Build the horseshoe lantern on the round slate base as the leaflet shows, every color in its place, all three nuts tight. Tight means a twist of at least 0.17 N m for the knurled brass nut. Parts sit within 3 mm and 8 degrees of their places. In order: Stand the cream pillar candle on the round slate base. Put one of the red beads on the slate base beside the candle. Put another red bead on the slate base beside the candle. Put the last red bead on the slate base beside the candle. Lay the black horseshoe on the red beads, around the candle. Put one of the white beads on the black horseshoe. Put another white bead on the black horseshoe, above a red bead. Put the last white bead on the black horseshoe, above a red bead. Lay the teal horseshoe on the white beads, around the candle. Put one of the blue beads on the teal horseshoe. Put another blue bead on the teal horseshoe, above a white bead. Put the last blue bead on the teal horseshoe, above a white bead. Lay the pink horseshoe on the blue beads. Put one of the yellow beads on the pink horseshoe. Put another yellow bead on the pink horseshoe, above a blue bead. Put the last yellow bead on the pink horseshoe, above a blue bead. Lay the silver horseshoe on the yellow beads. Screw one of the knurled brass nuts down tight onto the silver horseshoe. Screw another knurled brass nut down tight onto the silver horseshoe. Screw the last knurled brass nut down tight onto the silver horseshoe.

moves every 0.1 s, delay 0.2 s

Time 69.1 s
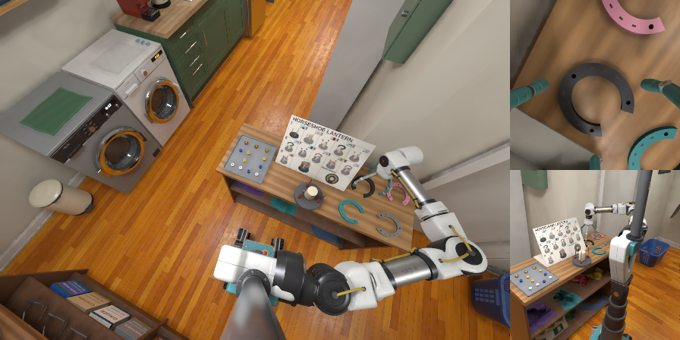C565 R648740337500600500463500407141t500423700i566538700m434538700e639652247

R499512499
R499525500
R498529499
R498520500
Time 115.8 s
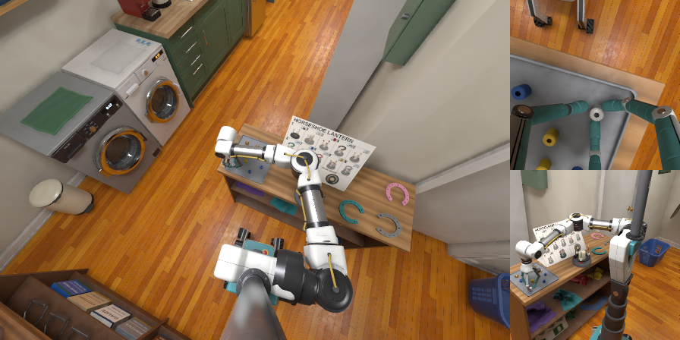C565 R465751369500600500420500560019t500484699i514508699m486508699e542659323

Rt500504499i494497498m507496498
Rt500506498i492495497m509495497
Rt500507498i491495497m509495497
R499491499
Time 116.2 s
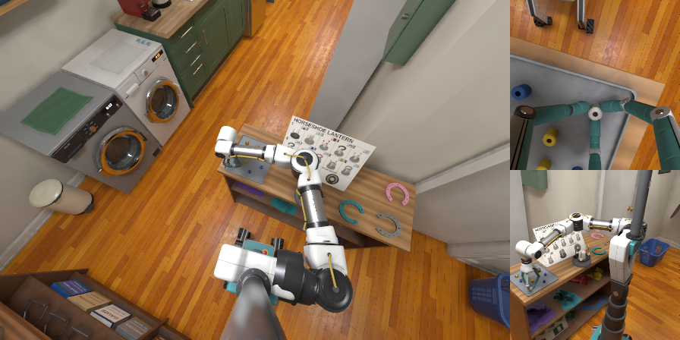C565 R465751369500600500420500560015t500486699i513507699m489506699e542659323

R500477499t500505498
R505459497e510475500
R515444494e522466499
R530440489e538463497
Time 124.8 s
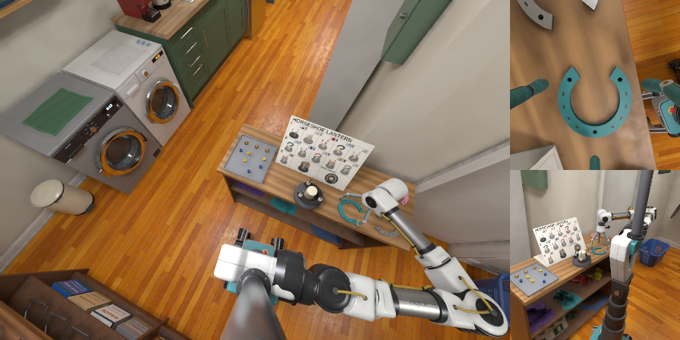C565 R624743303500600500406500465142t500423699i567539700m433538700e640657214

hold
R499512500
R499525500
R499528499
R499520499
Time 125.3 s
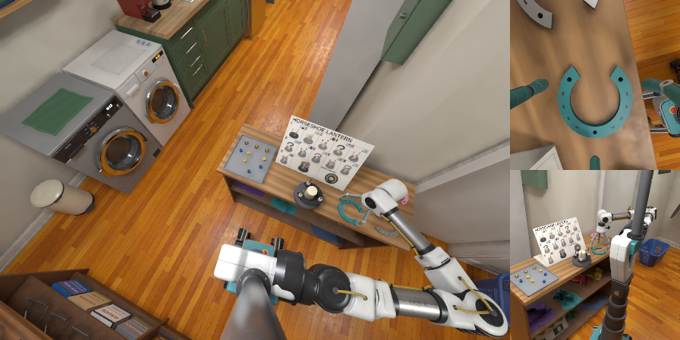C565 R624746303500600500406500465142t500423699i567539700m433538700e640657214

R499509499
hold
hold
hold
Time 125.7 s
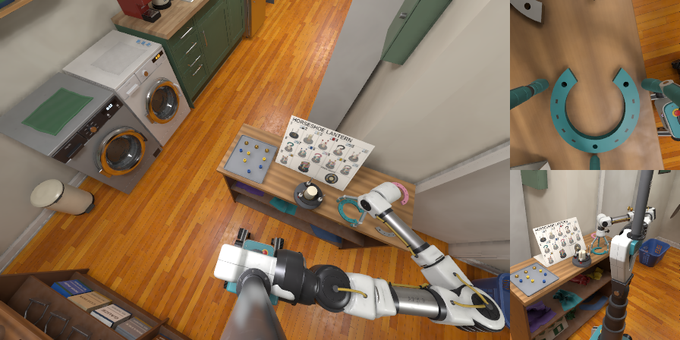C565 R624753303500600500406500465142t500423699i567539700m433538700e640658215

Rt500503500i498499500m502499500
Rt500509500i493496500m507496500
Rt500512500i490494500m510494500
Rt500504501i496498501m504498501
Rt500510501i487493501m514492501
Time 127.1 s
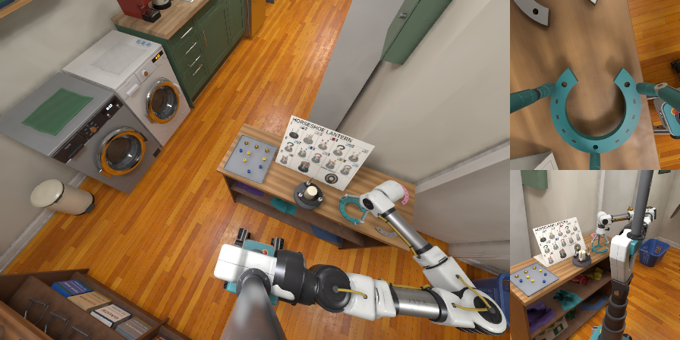C565 R624744303500600500406500465122t500434699i558535700m441534700e640657213

R488463503499523500500
R485465504500533500500
R482466505500540500500
R479468506500544500500i471481499m531482499
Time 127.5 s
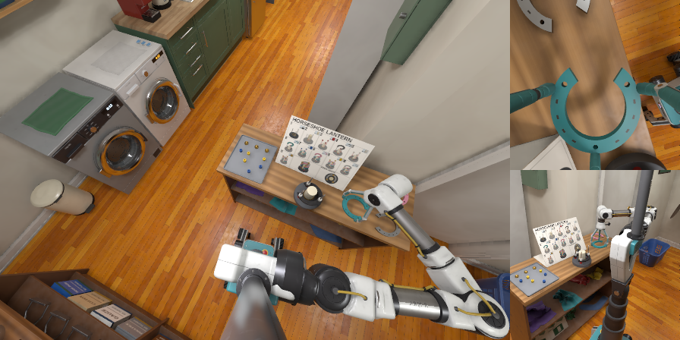C565 R621732304500600500402500481122t500434699i558535700m441534700e640656215

R476470508500548500500
R474472509500551500500
R472474509500553500500
R471477509500555501500
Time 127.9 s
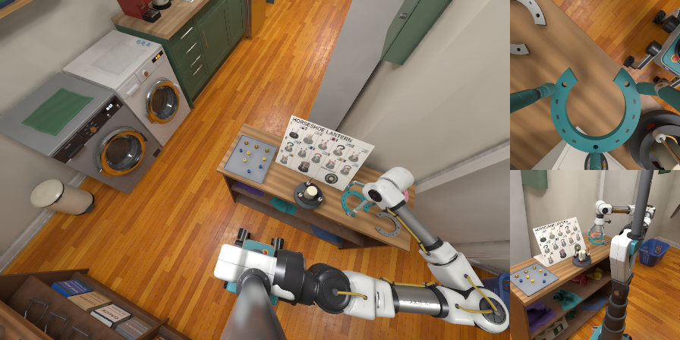C565 R614721307501600500406500534122t500434699i559534700m441535700e641654220

R469479510500557501500
R469481510500558500500
R467483510500558500500
R466485510500558500500
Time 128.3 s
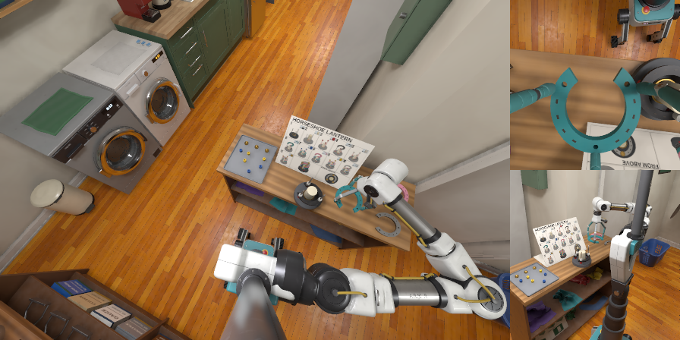C565 R604714310500600500448500585122t500434699i559534700m441535700e641652229

R466486511501557500500
R466488511501556500500
R465491511500554500500
R464494511500551501500
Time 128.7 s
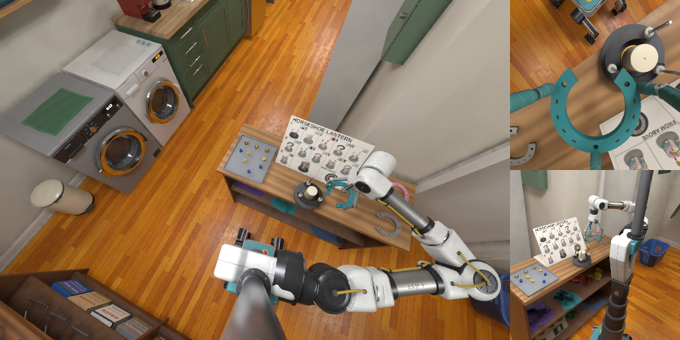C565 R593710314500600500515500599122t500434699i559534700m441535700e640650239

R464496512500549500500e492464523
R464498511501545500500
R465498511501543500500
R467502510500535500500
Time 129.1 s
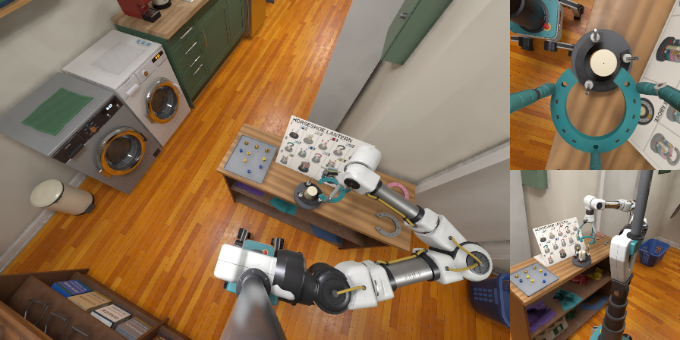C565 R581708318500600499568500574122t500434699i559534700m441535700e638643249

R473506508500524500500
R483509505500513500500
R491508501m530481499
R497505499
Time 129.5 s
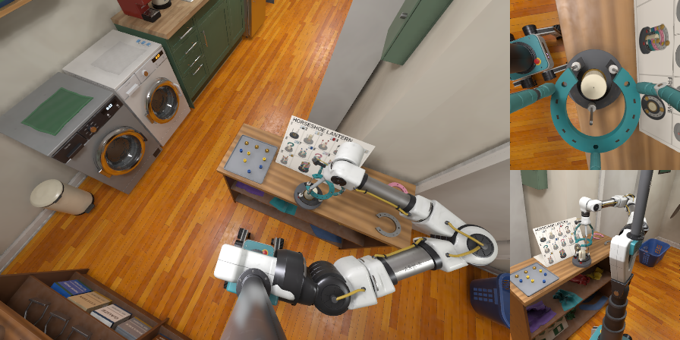C565 R571710321500600500591500541122t500434699i559534700m441535700e635639258

hold
hold
hold
hold
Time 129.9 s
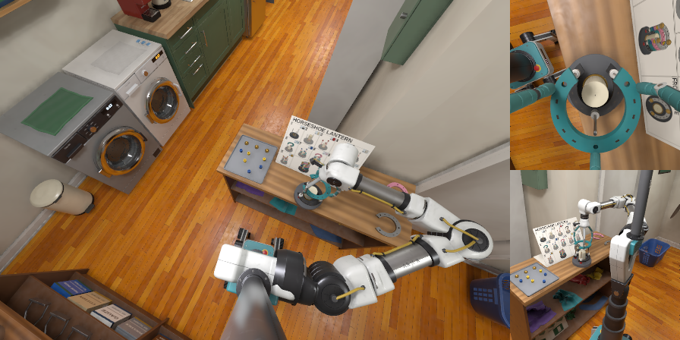C565 R570713322500600500592500539122t500434699i559534700m441534700e635640258

R498500499
R498502499
R498504499
R498504499
R498505499
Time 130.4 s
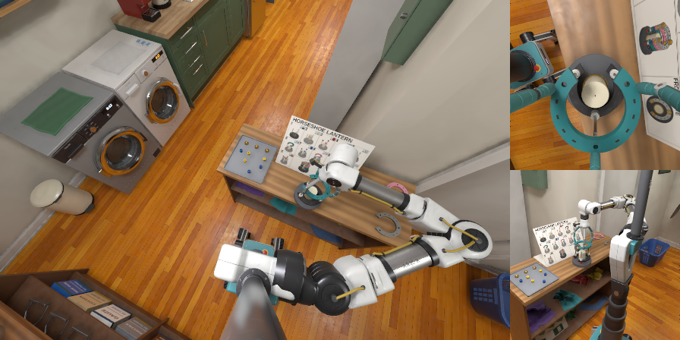C565 R570714322500600500592500539122t500434699i559534700m441534700e635640258

R498505499
R499505499
R499504500
R499504499
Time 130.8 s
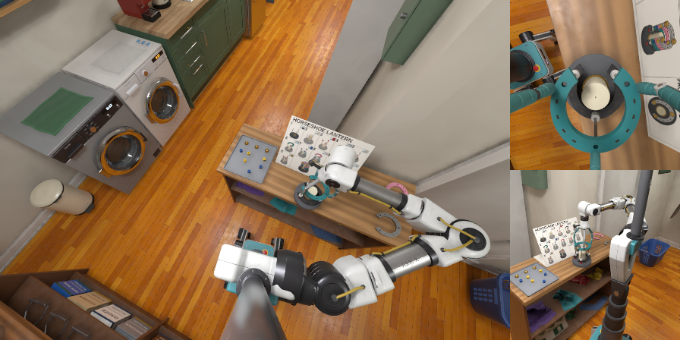C565 R570716322500600500592500539122t500434699i559534700m441534700e635641258

R498505499
R498505499
R498505499
R499504499
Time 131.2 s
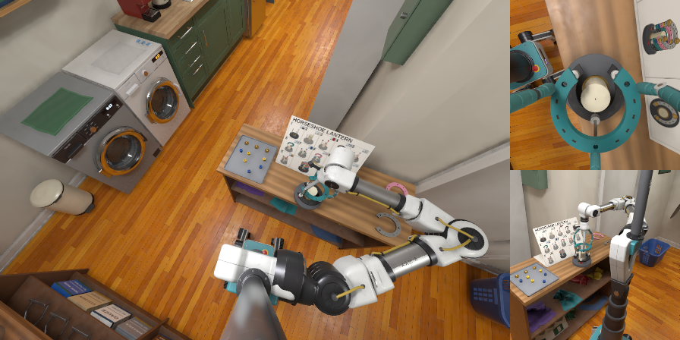C565 R570719322500600500592500539122t500434699i559534700m441534700e635643258

Re501501497
hold
hold
hold
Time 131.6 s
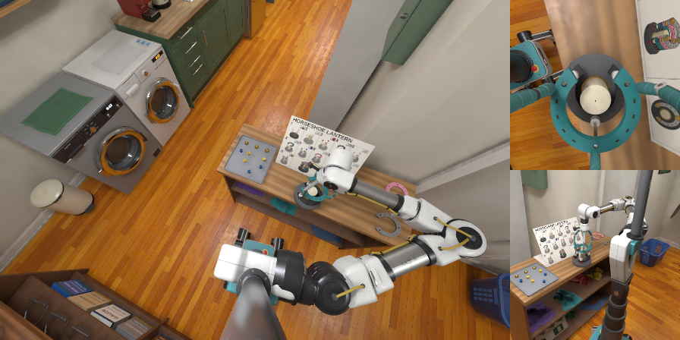C565 R570721322500600500592500539122t500434699i559534700m441534700e636643259

R498499499
R498505499
R498513499
R499526500
R499535499e502516500
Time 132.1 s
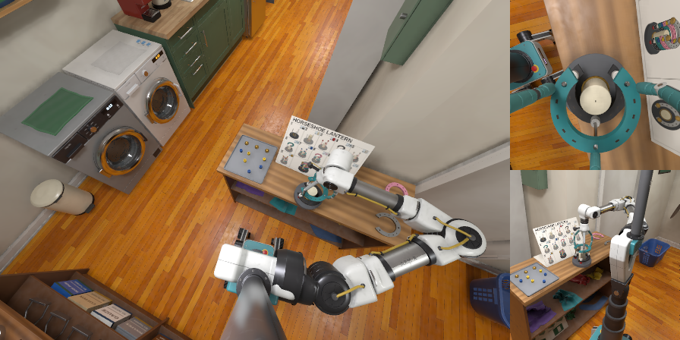C565 R570722322500600500592500539122t500434699i559534700m441534700e636644259

R499531499t500523500m529481499e501513500
R499519499e501508498
Re501503498
R499501499
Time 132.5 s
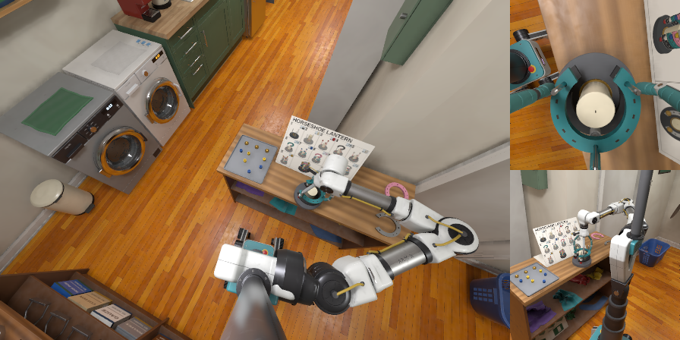C565 R570733321500600500592500539122t500434699i559534700m441534700e636648260

hold
hold
hold
R498499499t500511500i485490500m515490500
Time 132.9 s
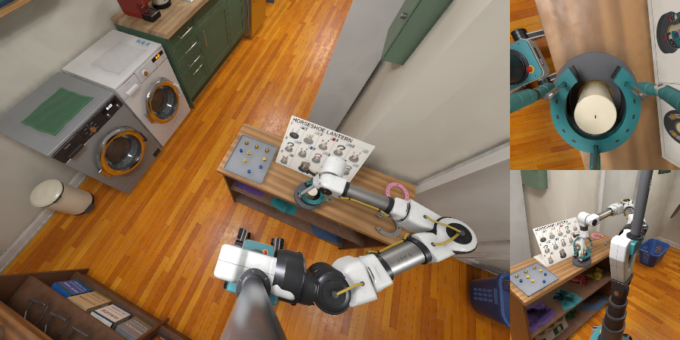C565 R570734322500600500592500539122t500434699i559534700m441534700e636648260

Rt500499500i500500501m500500501
Ri501501500m499501500
R499497499t500499500i501501500m499501500
R499489499t500499500i501501500m499501500
R499479499t500498500i502501500m498501500
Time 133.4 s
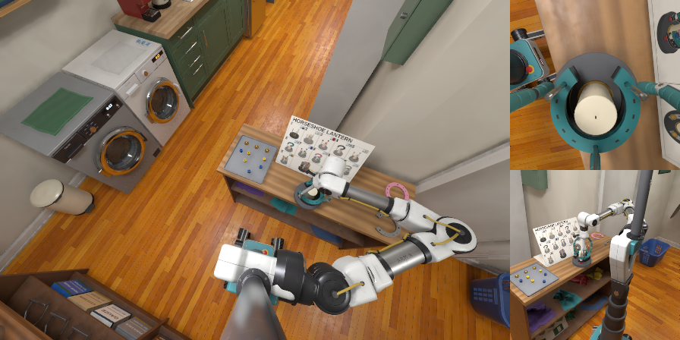C565 R570735322500600500592500539127t500432699i561535700m439536700e636649260

R498464499t500492500i505503500m495503500
R498453499t500493500i504502499m496502499
R498452500
R499459499m499500500e500482493
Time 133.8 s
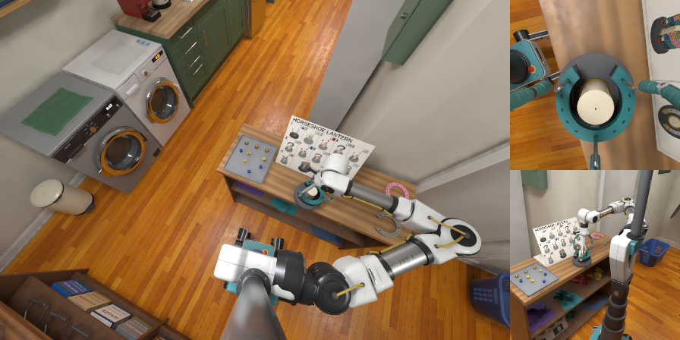C565 R570724322500600500592500539138t500425699i565538700m435538700e636645259

R499474499
R499487499
hold
hold
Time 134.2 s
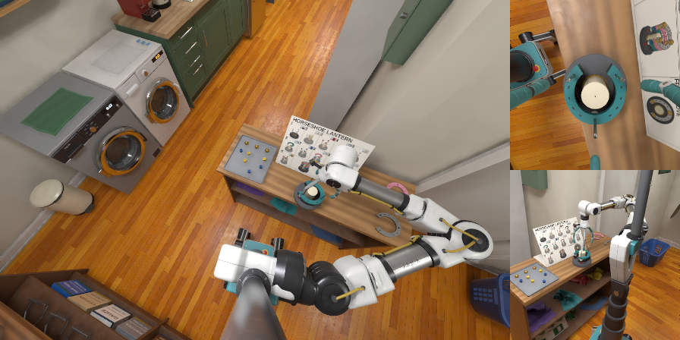C565 R570714322500600500592500539139t500424699i565538699m434538700e635639258

hold
R492491504t500504500i497498500m502499499
R484484509t500509500i492495500m507496499
R469484520500495500500t500513500i489493500m510494500
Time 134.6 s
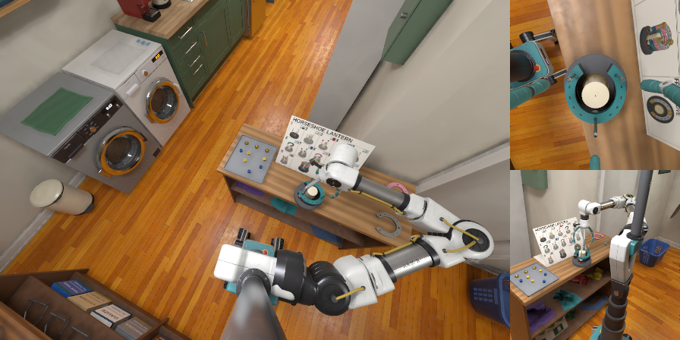C565 R569713322500600500592500539137t500425699i565538699m435538700e635639259

R457490528500488500500t500513500i489493500m511493500
R449499534500478500500t500513500i489494500m512493500
R447505535500468500500t500513500i489494500m511494500e468498554
R446509535500460500500t500512500i489494500m511494500e467501551
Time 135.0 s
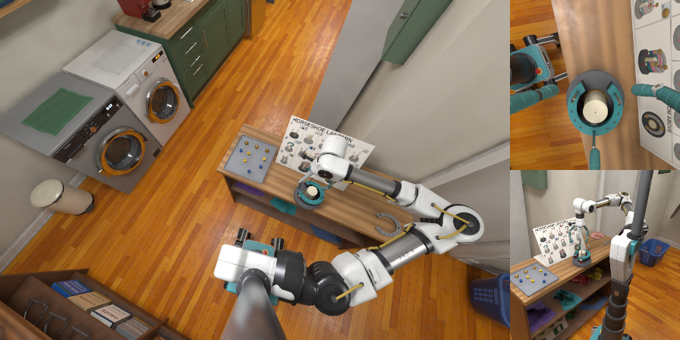C565 R557709331500600500587500550105t500442699i551529699m448530699e627635273

R447511534501454500500t500512500i489494500m511494500e464505549
R448513534501451501500t500512500i490494500m511494500e463510546
R448515534501448501500t500512500i490494500m510494500e460512544
R448516534501447501500t500512500i490494500m510494500
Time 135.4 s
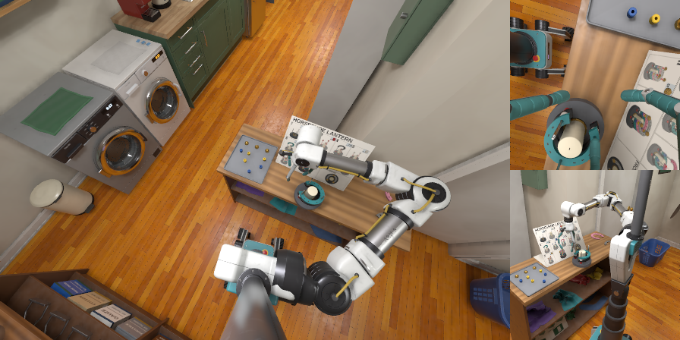C565 R539713343501600499550500587072t500458699i537521699m462522699e614636292

R448517533501446500500t500512500i490494500m510494500
R449519533501446500500t500512500i490494500m510494500
R450522532501447500500t500505500i491495500m510495500
R453529530501450501500t500504500i496498500m504498500e457522528
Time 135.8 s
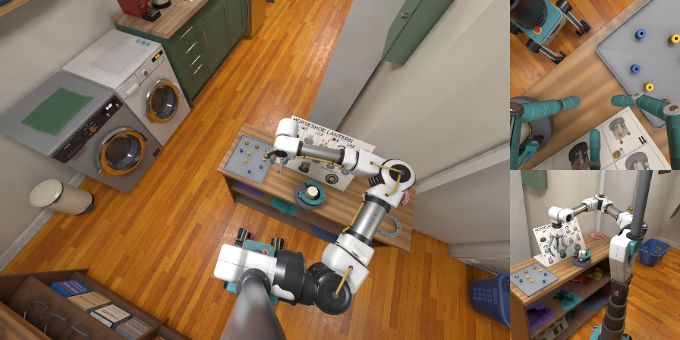C565 R521720354500600499487501599042t500475699i524514699m475514699e598641306

R458535527501453501500t500501500i501500500m499500500e460522523
R469541520501458500500t500507498i494496498m506496498
R480541513501464500500t500501500i498499500m502499500
R490536505501476500500t500504499i494497499m506497499
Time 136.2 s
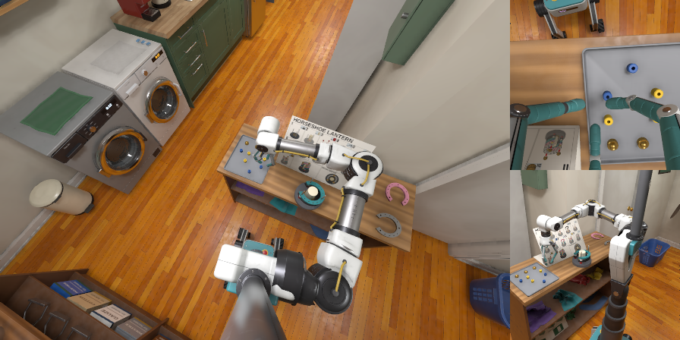C565 R507732364500600499435501576032t500479699i520511699m480512699e584649315

R496526501t500497501i502501501m498501501
R498514499i502501501
hold
R499501499
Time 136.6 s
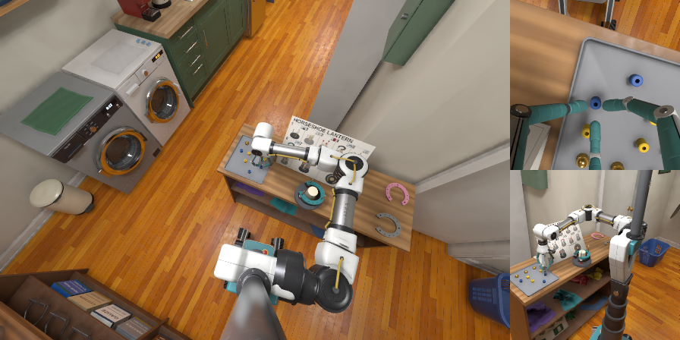C565 R505742366500600500420500560028t500479699i518510699m482510699e581656317

hold
hold
R499509500
R499519500
R499523499
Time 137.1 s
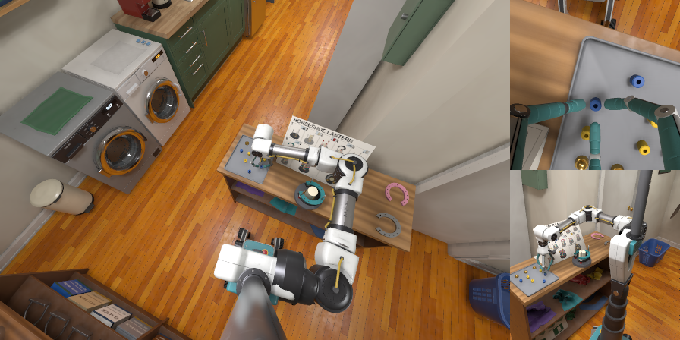C565 R505743366500600500420500560030t500479699i519511699m481511699e581656317

R499519499
R499511499
hold
hold
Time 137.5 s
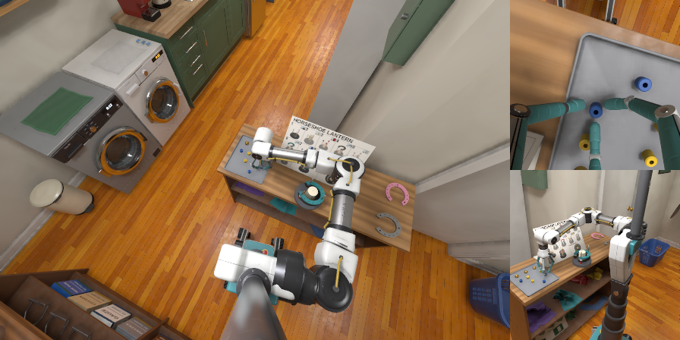C565 R505750366500600500420500560030t500479699i519511699m481511699e581661317

hold
Rt500502500i498499500m502499500
Rt500504500i496498500m504498500
Rt500504500i496498500
Rt500504500i496498500m503498500
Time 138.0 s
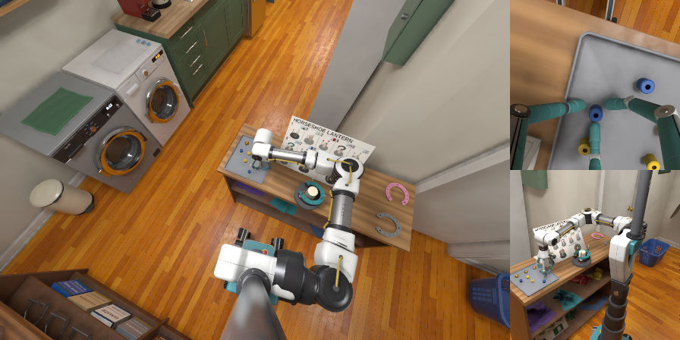C565 R505751366500600500420500560026t500481699i517510699m483510699e581661317

Rt500504500i496498500m503498500
Rt500504500m503498500
Rt500501500m501499500
Rt500504498i493496497m506496497
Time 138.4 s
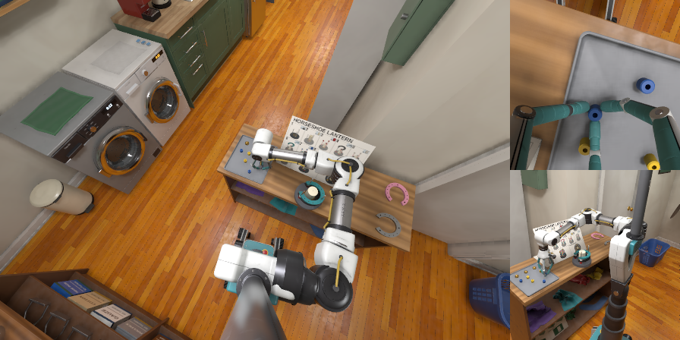C565 R505751366500600500420500561017t500486699i512507700m487508699e581661317

R499497500t500506498i491495497m508495497
R499485500m508496497
R500469499e504482499
R506451494m508496498e513471495
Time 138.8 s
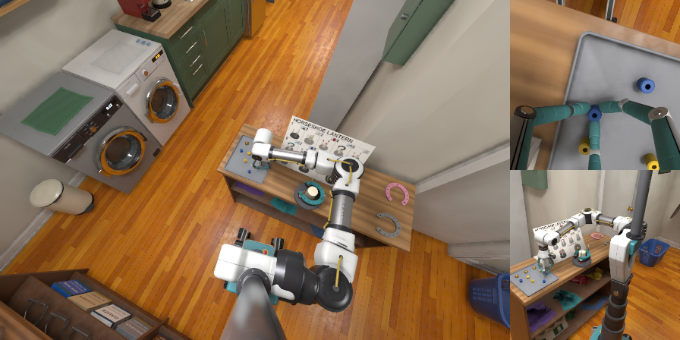C565 R505750366500600500420500561014t500487699i511506699m487507699e581660317

R515441487e522466490
R529441478e534469483
R541448471e544472475
R551461465e551479468
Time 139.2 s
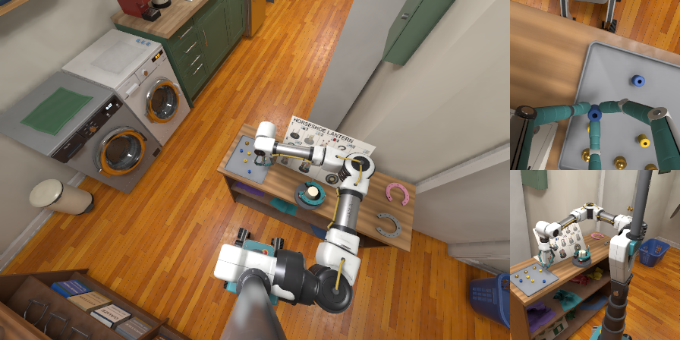C565 R510731363500600501420499561014t500487699i511506699m487507699e588649313

R556469462e554484462
R558476460e555488456
R559478459
R559480459
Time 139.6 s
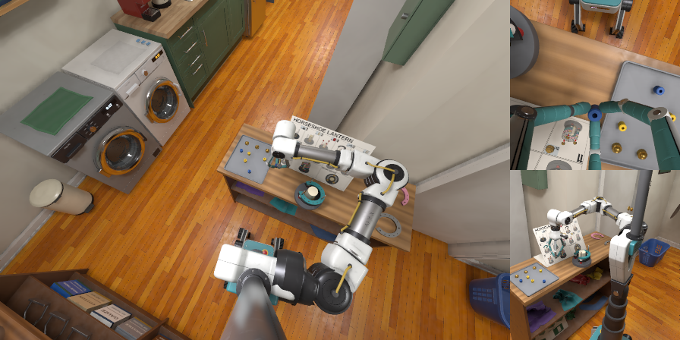C565 R529720350500600501420499560014t500487699i511506699m487507699e607642301

R559481459
R559483459
R559486458e542500435
R560490458e538503432
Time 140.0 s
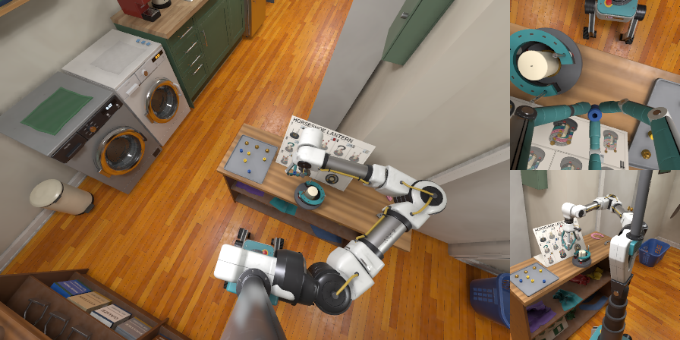C565 R550713337499600501420499560014t500487699i511506699m487507699e624641281

R560494458e533507430
R556498461
R549502466
R534507476
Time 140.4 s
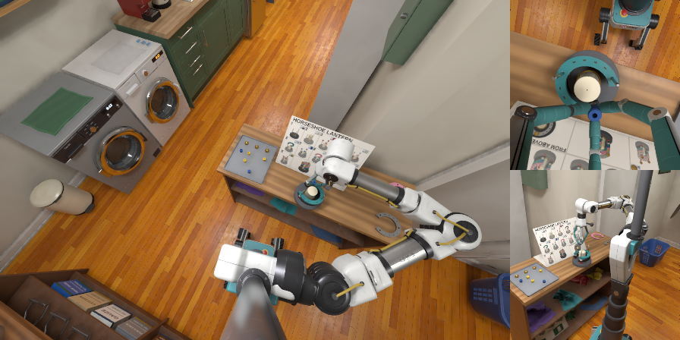C565 R571711323499600501420499560014t500487699i511506699m487507699e636643258

R520511485
R508509493
hold
hold
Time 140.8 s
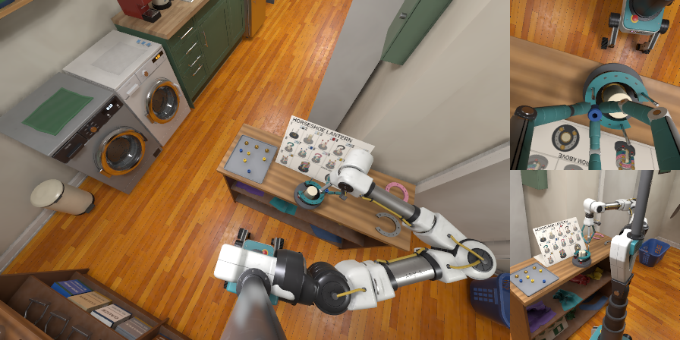C565 R581714317500600500420499560014t500487699i511506699m487507699e639647246

hold
hold
R498500497
R497501495
R497502494
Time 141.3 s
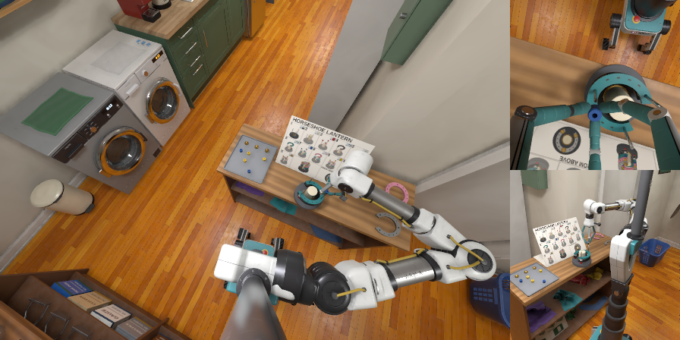C565 R581715316500600500420500560014t500487699i511506699m487507699e639647246

R497502494
R497503494
R498504496
R498505497
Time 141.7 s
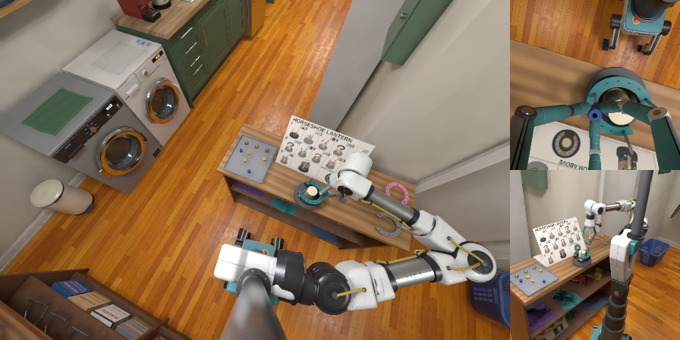C565 R580716314500600500420500561014t500487699i511506699m487507699e640648245

R498505499
hold
hold
hold
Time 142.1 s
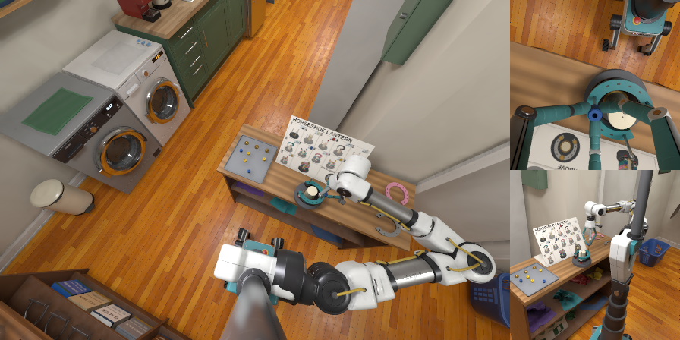C565 R580718314500600500420500561014t500487699i511506699m487507699e640648245

R499502499
R499505499
R499511499m508495497
R499516499
R499525499
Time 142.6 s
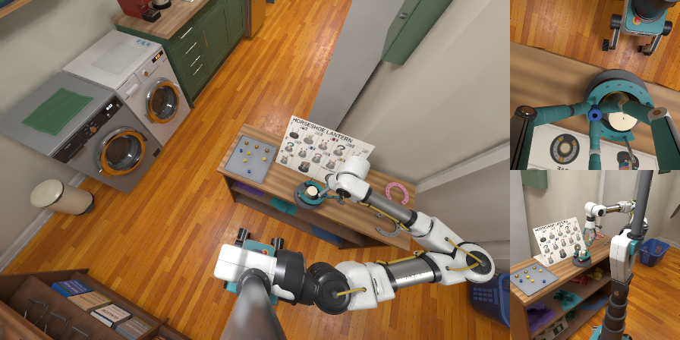C565 R580720314500600500420500560014t500487699i511506699m487507699e640649245

R499531499
R499527500
R498517499
R498508499
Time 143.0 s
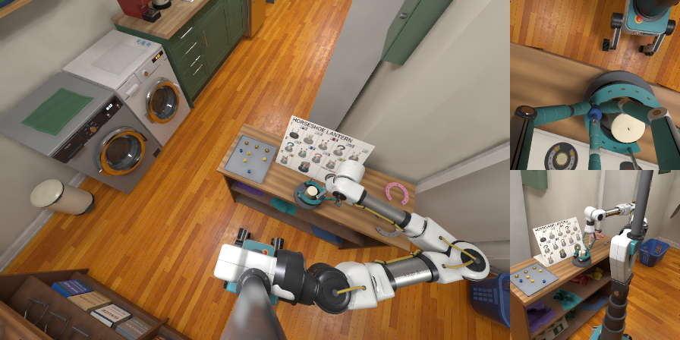C565 R580729314500600500420500561014t500487699i511506699m487507699e640653245

hold
hold
hold
Rt500504499i494498498m507496498
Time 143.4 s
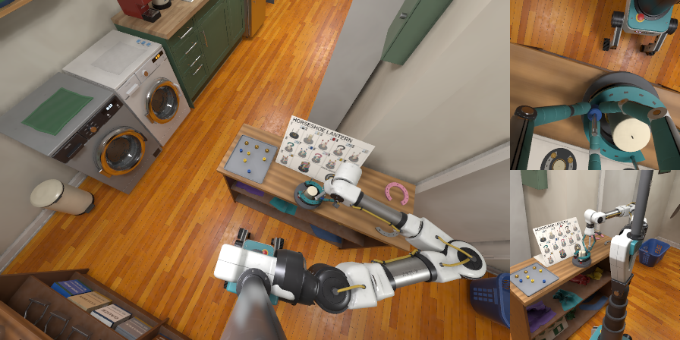C565 R580732314500600500420500561014t500487699i511506699m487507699e640654245

Rt500501499i498499499m502499499
Rt500499500i501500500m499500500
Rt500499500i501500500m499501500
Rt500498500i502501500m499501500
Rt500497500i502501500m498501500
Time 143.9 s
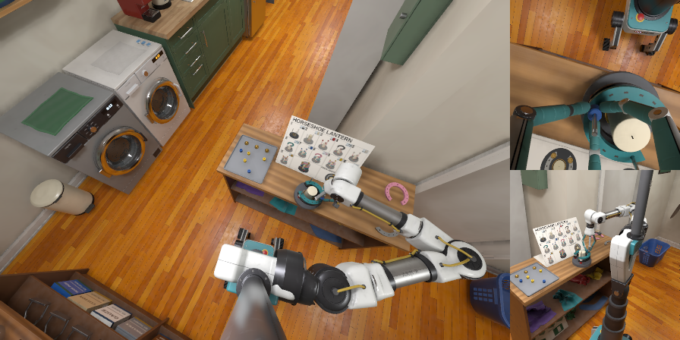C565 R580732314500600500420500561017t500485699i512507699m486507699e640654245

Rt500496500i503502500m497502500
Ri504503500
Rt500498500
hold
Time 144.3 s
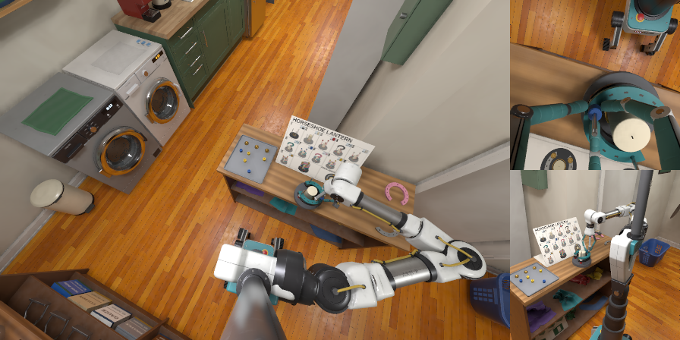C565 R580732314500600500420500561024t500481699i515509699m483509699e640654245

Ri501500500
Rt500499501
R499497500
R499485500e501492496
R498470499
R493451499
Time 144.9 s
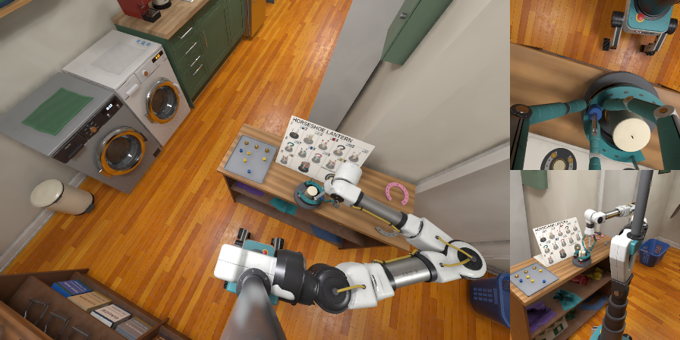C565 R580731314500600500420500561027t500480700i517510699m483510699e640653245

R488443498
R486455498
R487476498
R490492498
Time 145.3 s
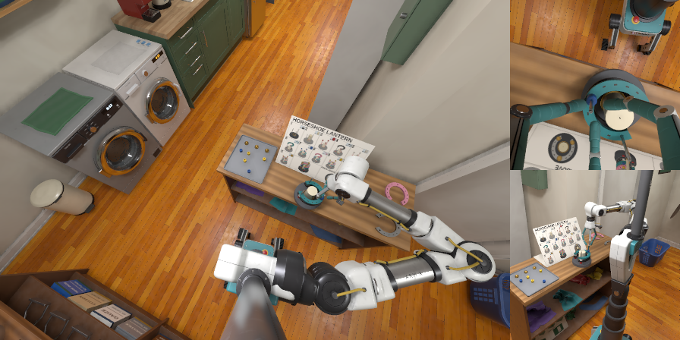C565 R578714314500600501420500560027t500480700i517510699m483510699e639646246

R491497499
R491498499
R490498499
R490498499
